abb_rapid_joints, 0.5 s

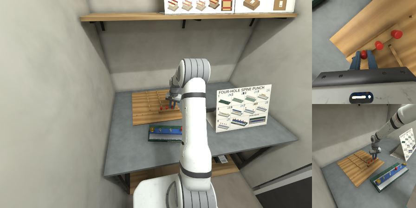R joints 11 40 92 0 49 21, 635 -108 66, -1 0 -100, 52 86 0, 17. Torso joints 434. Base. Camera 6 136 692, 73 -13 -67, -17 -98 0
MoveAbsJ [10.6,39.9,91.8,-0.1,48.7,20.5], vmax, fine, tool0;
g_MoveTo 17.5;
Set_torso [434.1];
Set_base [0.0,0.0,0.0];

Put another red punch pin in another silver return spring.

MoveAbsJ [10.6,37.8,91.0,-0.1,51.6,20.5], vmax, fine, tool0;
g_MoveTo 8.7;
Set_base [-0.1,0.0,0.0];
